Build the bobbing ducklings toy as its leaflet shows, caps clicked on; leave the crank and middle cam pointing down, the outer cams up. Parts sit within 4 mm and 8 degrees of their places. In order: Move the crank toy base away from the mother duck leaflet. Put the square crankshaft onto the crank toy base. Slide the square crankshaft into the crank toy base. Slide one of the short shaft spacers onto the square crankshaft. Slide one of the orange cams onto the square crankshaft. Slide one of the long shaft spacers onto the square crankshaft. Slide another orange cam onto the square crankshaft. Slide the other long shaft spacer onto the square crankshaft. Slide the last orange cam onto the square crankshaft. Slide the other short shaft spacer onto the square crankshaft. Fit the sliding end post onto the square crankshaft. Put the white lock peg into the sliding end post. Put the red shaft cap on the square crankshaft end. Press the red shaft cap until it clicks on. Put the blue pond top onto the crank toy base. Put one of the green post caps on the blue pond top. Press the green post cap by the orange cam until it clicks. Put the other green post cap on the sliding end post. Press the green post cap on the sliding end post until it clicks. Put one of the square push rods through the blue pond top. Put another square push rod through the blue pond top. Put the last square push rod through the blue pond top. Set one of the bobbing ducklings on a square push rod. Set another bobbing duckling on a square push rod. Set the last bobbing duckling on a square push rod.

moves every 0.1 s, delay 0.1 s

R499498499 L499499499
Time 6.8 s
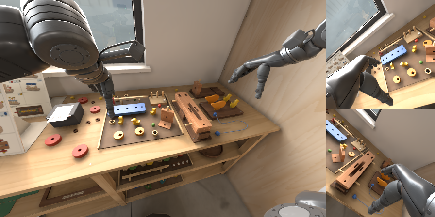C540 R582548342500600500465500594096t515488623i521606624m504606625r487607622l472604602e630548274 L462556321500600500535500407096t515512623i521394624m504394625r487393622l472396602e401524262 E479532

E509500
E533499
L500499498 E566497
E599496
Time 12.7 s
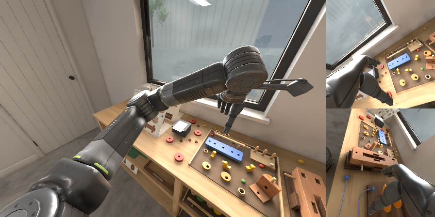C530 R675619250499600500462500592096t515488623i521606624m504606625r487607622l472604602e628574181 L561562330500600500447500415096t515512623i521394624m504394625r487393622l472396602e482550337 E532530

hold
R499498500
hold
B500499501
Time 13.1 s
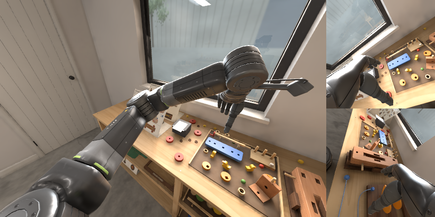C530 R675620251500600500461500592096t515488623i521606624m504606625r487607622l472604602e628574181 L561562330500600500447500415096t515512623i521394624m504394625r487393622l472396602e482550337 E532530

B500494506
B499485514
B499474524
R501500498500500500500 B498465533
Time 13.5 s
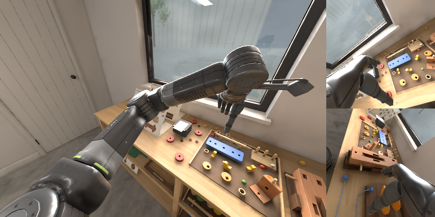C530 R675619250500600500461500592096t515488623i521606624m504606625r487607622l472604602e630574181 L561562329501600499447500415096t515512623i521394624m504394625r487393622l472396602e484550336 E532530

B498457540
B498451546
R500499499 B499446550
B499443553
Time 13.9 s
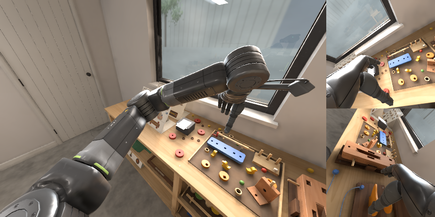C530 R675619251500600500461500592096t515488623i521606624m504606625r487607622l472604602e629574182 L561562330500600500447500415096t515512623i521394624m504394625r487393622l472396602e483550337 E532530

B499444553
B499444553
B499447551
B499451546
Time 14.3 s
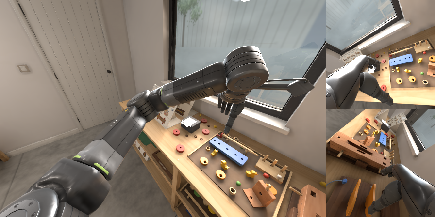C530 R675620251500600500461500592096t515488623i521606624m504606625r487607622l472604602e628574182 L561562330500600500447500415096t515512623i521394624m504394625r487393622l472396602e482550337 E532530

B499457540
B499465533
B499475524
L496499501500500500500 B499484515
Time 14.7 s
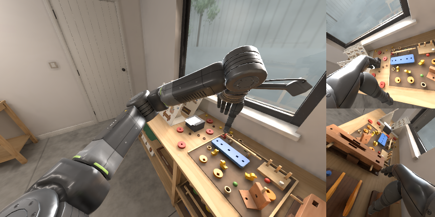C530 R674620251500600500461500592096t515488623i521606624m504606625r487607622l472604602e628574182 L560562330500600500447500415096t515512623i521394624m504394625r487393622l472396602e481550337 E532530

hold
hold
hold
hold
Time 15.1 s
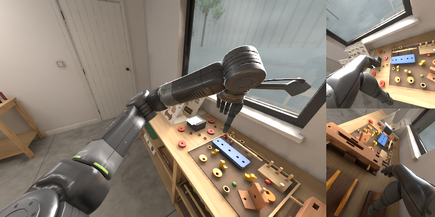C530 R674619251500600500461500592096t515488623i521606624m504606625r487607622l472604602e628574182 L560562330500600500447500415096t515512623i521394624m504394625r487393622l472396602e481550337 E532530

hold
hold
hold
hold
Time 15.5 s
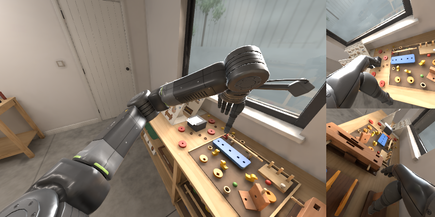C530 R675620251500600500461500592096t515488623i521606624m504606625r487607622l472604602e628574181 L561562330500600500447500415096t515512623i521394624m504394625r487393622l472396602e483550337 E532530

L497499500
E493501
E474503
E445506
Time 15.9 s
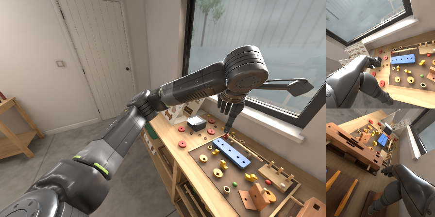C530 R675619253500600500460500592096t515488623i521606624m504606625r487607622l472604602e629574183 L559562330500600500448500414096t515512623i521394624m504394625r487393622l472396602e481550337 E531530

E413510
E383513
E359515
E343517
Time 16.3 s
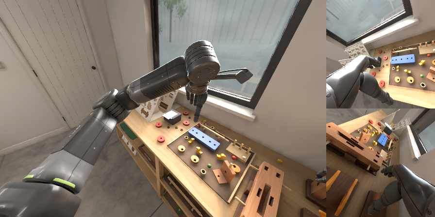C533 R654618313500600500430500571096t515488623i521606624m504606625r487607622l472604602e636573232 L519561344500600500482500402096t515512623i521394624m504394625r487393622l472396602e444549322 E510532

E337517
E338517
E348516
E368514
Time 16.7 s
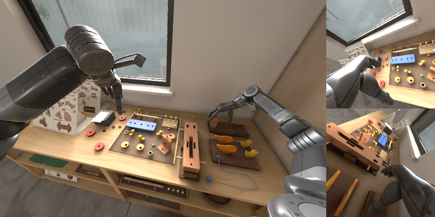C537 R566617391500600500401500511096t515488623i521606624m504606625r487607622l472604602e604571316 L441559330500600500548500412096t515512623i521394624m504394625r487393622l472396602e397547265 E471536

E394512
E426508
hold
hold
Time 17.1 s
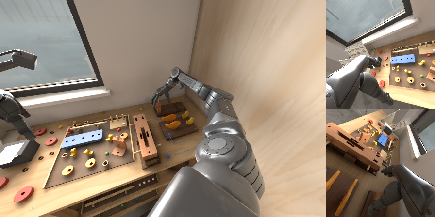C539 R495616403500600500404500470096t515488623i521606624m504606625r487607622l472604602e559570350 L405558297500600500579500439096t515512623i521394624m504394625r487393622l472396602e391546220 E448539

hold
hold
hold
hold
hold
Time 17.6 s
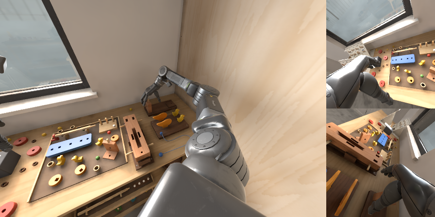C540 R484616403500600500407500464096t515488623i521606624m504606625r487607622l472604602e551570354 L401558291500600500583500444096t515512623i521394624m504394625r487393622l472396602e391546213 E444539

Ri500501500
Rt500495498i500507497m500503498r500501499
Rt499487494i500515492m500511494r500507496l500503498
Rt498481488i500520487m500517489r500511493l499509493
Rt500481486i500519485m500517487r500520487l498517486
Rt498487489i500512489m500511491r500514489l498518483
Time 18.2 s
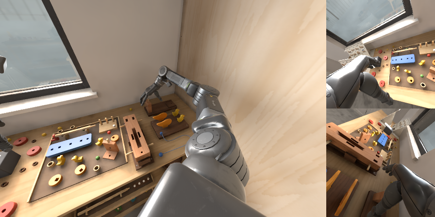C540 R484616403500600500407500464096t514470613i521623614m504622615r487618615l471611598e551570354 L401558291500600500583500444096t515512623i521394624m504394625r487393622l472396602e391546213 E444539

Rt501494493i500507493m500509493
Rr500506494
Rt502499499i500501499l499504496
R499498499500501500500t501504504i500493505m500495504r500497503l501496504
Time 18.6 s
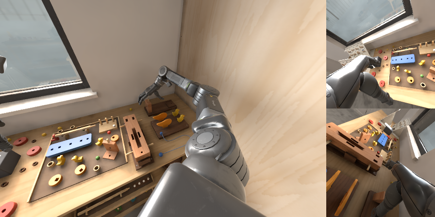C540 R484616403500600500407500464096t515464606i521630607m504630609r487628606l470623586e551570354 L401558291500600500583500444096t515512623i521394624m504394625r487393622l472396602e391546213 E444539

R497496502500503500500t500504505i500494505r500497504l501496505
R493494505500506500500t500504504i500494505r500496504l501497503
R488491510500510500500t500504503i500497503m500496503r500496503l501499502
R485490515501514500500t500503502
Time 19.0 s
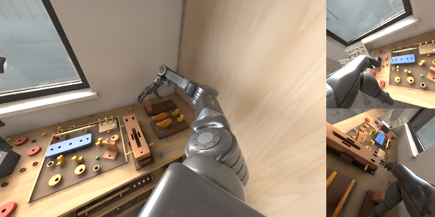C540 R482615404500600499405500470096t515468611i521624612m504625613r487626609l471620590e550570354 L401558291500600500583500444096t515512623i521394624m504394625r487393622l472396602e391546213 E444539

R483490520501518500500m501500500r500498502
R484492523501520500500t500505503i500495503m500498501
R486496524500521500500t500501501i500499500m500500501
R490501523500520500500t500503502i500497501m500498501
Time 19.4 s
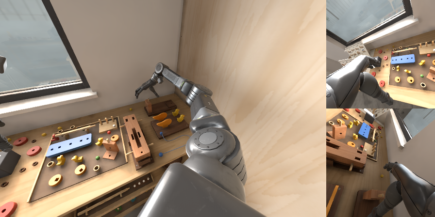C540 R475612413500600500400500495096t515472614i521620615m504622614r487623611l471619590e544570355 L401558291500600500583500444096t515512623i521394624m504394625r487393622l472396602e391546213 E444539

R493505523501520500500t500498499i500502498m500501500
R497509522501521500500i500502499
R500512521501521500500t500498499m500501500
R504516520501521500500
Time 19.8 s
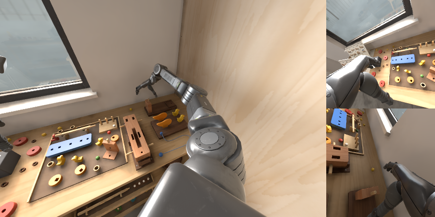C540 R473615423500600499403500524096t515472614i521621614m504623615r487623611l471619590e539571356 L401558291500600500583500444096t515512623i521394624m504394625r487393622l472396602e391546213 E444539

R507518518501520500500
R510520515501520500500
R512522513501520500500
R514523510501520500500
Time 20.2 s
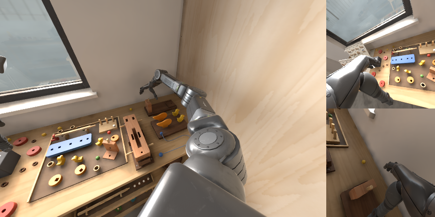C540 R476623431500600500414500551096t515471614i521622614m504623615r487623611l471619590e539573355 L401558291500600500583500444096t515512623i521394624m504394625r487393622l472396602e391546213 E444539

R517526507501521500500
R520527504501521500500e516503497
R523527501500520500500
R524526497500520500500
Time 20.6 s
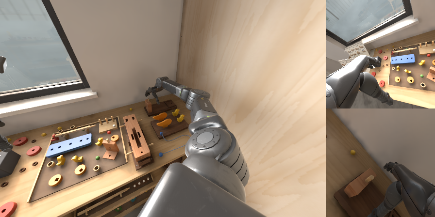C540 R484636434500600500435500576096t515471614i521622614m504623615r487623611l471619590e546575354 L401558291500600500583500444096t515512623i521394624m504394625r487393622l472396602e391546213 E444539

R523524494500518500500
R520520493500516500500
R516515493500512501500
R510509494500507500500
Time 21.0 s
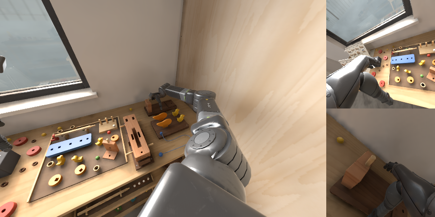C540 R492644432500600500453500588096t515471614i521622614m504623615r487623611l471619590e551576353 L401558291500600500583500444096t515512623i521394624m504394625r487393622l472396602e391546213 E444539

R505503497501503500500
hold
hold
hold
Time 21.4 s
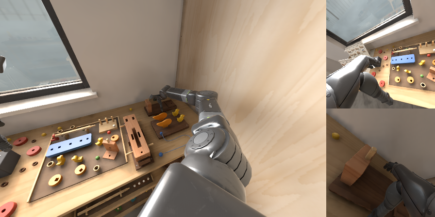C540 R493646432500600501456499590096t515471614i521622614m504623615r487623611l471619590e553576352 L401558291500600500583500444096t515512623i521394624m504394625r487393622l472396602e391546213 E444539

hold
hold
R500497498
R500497497
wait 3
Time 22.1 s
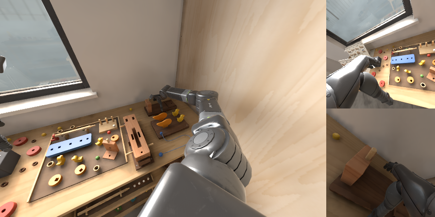C540 R493646431500600501456499590096t515471614i521622614m504623615r487623611l471619590e554575352 L401558291500600500583500444096t515512623i521394624m504394625r487393622l472396602e391546213 E444539

R500504499499500500500
R500511499
R499515499
R500515499t500503501i500497502m500496502r500496502l500498502
R500510499t500505503i500495504m500494504r500494504l501497503
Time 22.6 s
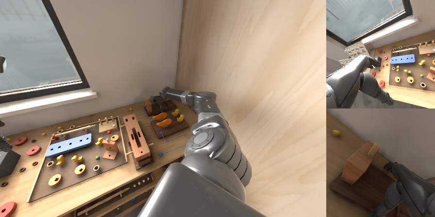C540 R493651432500600500456500590096t515471614i521622614m504623615r487623611l471619590e551578352 L401558291500600500583500444096t515512623i521394624m504394625r487393622l472396602e391546213 E444539

R501505499t500505503i500495504l500497503
R500500499t500505503i500495503m500495503r500496503l500496504
Rt500503502i500494504m500495503r500496503l500495504
Ri500494503m500495503r500495503l500495504
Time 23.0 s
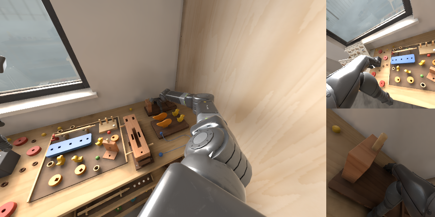C540 R493653432500600500456500590096t515477617i521616618m504616619r488617616l472615595e550579352 L401558291500600500583500444096t515512623i521394624m504394625r487393622l472396602e391546213 E444539

Rt500501501i500500499m500496503r500495503l500495504
Rt500503501i500501499m500501500r500495503l500495504
Rt500502501i500498501m500499500r500497502l500495504
Rt501511503i500492504m500496500r500498501
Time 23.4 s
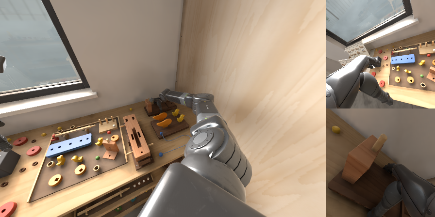C540 R493653432500600500456500590096t515479618i521616618m504614622r487613619l472608600e550579352 L401558291500600500583500444096t515512623i521394624m504394625r487393622l472396602e391546213 E444539

Rt501523506i500484506m500491502r500495502
Rt501533506i500481506m500489502r500493502
R500497498r500492502
R500495498t500533505i499480506m500488502l500499501
R500488498t500532505m500488503
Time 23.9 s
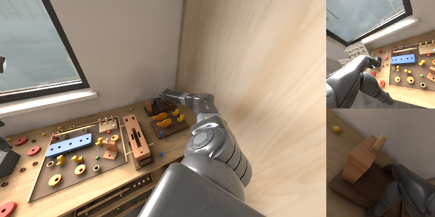C540 R493653432500600500456500590096t515483620i521613620m504612622r487612619l472606601e551579352 L401558291500600500583500444096t515512623i521394624m504394625r487393622l472396602e391546213 E444539

R499478497500501500500r501493502
R497465495t498531504
R494454489
R491449483
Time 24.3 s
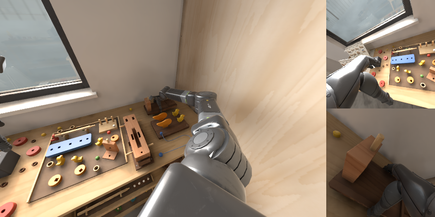C540 R492644430500600499457500590096t517484621i521614620m504613622r487613619l472604603e555573351 L401558291500600500583500444096t515512623i521394624m504394625r487393622l472396602e391546212 E444539

R487448477t496530504i500478506m501486502
R484448472
R482450469500499500500
R481452467
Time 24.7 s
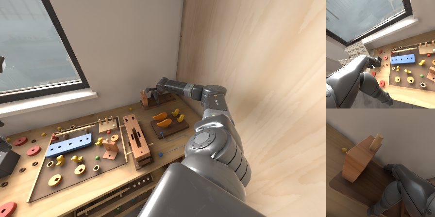C540 R487625421500600500457500590096t516484621i521614620m504613622r487613618l472604603e561566351 L401558291500600500583500444096t515512623i521394624m504394625r487393622l472396602e391546213 E444539

R479452465t495530503i500479506
R479454465
R478454464e494494503
R478456463
